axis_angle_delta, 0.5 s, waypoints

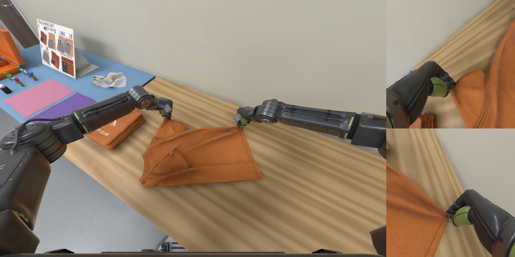R 573 -221 46, 3 -1 -100, 98 21 3, 0, tips 13 39 125, 17 50 125, 4 48 126, -13 47 122, -28 49 109. L 615 121 58, 2 -1 -100, -88 47 -3, 0, tips 12 -41 125, 20 -50 125, 4 -51 127, -13 -47 121, -28 -49 109. Base. Head 0 50. Camera 101 -1 591, 64 0 -77, 0 -100 0

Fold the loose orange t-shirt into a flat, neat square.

right position: -0.1 0.0 0.1; rotation: 0.35 -0.78 0.52 0.5; gripper: 0.0; thumb: 0.4 2.4 -1.0; index: 0.2 -1.5 -0.6; middle: 0.1 -0.7 -0.4; ring: 0.0 0.0 0.0; little: 0.0 0.0 0.0
left position: -0.1 0.0 0.4; rotation: -0.77 -0.07 0.63 0.5; thumb: 0.5 -2.2 -0.9; index: 0.0 1.4 -0.6; middle: 0.1 0.9 -0.4; ring: 0.0 -0.1 0.0; little: 0.0 0.0 0.0
base: 0.0 0.0 0.0
head: 0.1 0.0
